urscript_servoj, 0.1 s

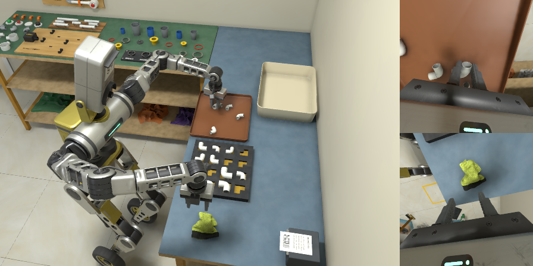R joints 118 17 -119 69 -58 82 -62, 533 -110 184, 0 0 -100, 97 26 0, 55. L joints 116 102 -122 94 -95 84 -96, 299 565 26, 0 0 -100, -100 1 0, 21. Torso joints 361. Base. Camera 855 -704 1292, -31 61 -73, 90 44 -2
servoj([2.0512, 0.2966, -2.0790, 1.2006, -1.0096, 1.4368, -1.0845]) # right
rq_move(128) # right
servoj([2.0222, 1.7722, -2.1267, 1.6444, -1.6651, 1.4672, -1.6751]) # left
rq_move(206) # left
set_torso([0.361])
set_base([0.000, 0.000, 0.0000])

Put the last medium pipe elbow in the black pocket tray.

servoj([2.0245, 1.7778, -2.1067, 1.6539, -1.6669, 1.4901, -1.6723]) # left
rq_move(255) # left
set_base([0.000, 0.000, -0.0001])
